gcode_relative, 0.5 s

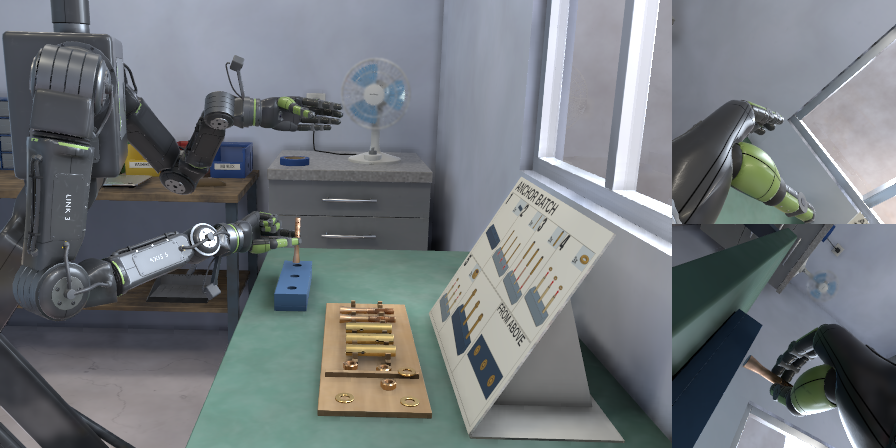R 431 13 92, 100 -7 -4, 7 100 -2, 6, tips 15 37 124, 23 58 125, 7 57 126, -10 43 56, -22 41 51. L 505 75 355, 73 -67 -10, -68 -73 -5, 96, tips 15 12 123, 21 -106 124, 4 -106 125, -13 -107 122, -28 -104 102. Base. Camera 186 -1312 441, 24 94 -23, 97 -24 2

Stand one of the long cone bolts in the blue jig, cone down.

T1 G91 G1 X2.3 Y1.3 Z-6.9 A0.0 B0.0 C0.0 S0.0
